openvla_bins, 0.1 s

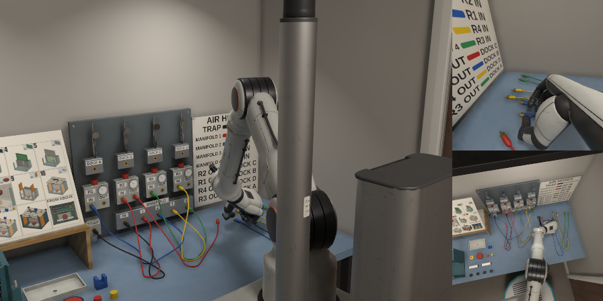R 40 246 1716, -27 66 70, 88 -12 45, 10, tips 24 44 154, 25 90 157, 9 62 105, -14 57 93, -31 56 84. Base. Camera 689, -1 -97 -25

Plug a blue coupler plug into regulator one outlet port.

128 128 128 128 128 128 18 128 128 128 128 128 128 128 128 128 128 128 128 128 128 128 128 128 128
